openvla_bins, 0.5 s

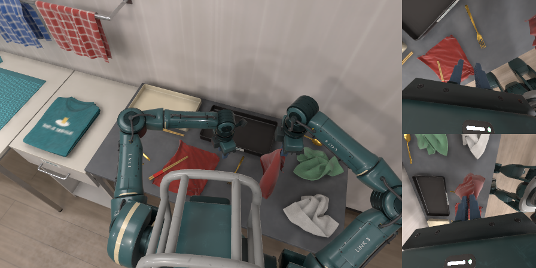R 268 55 855, 3 55 83, -9 83 -55, 6. L 88 72 1058, 3 56 83, 35 77 -53, 27. Base. Camera 1122, -3 -56 -83

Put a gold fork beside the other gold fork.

128 128 128 128 128 128 8 151 151 174 127 91 73 62 128 128 128
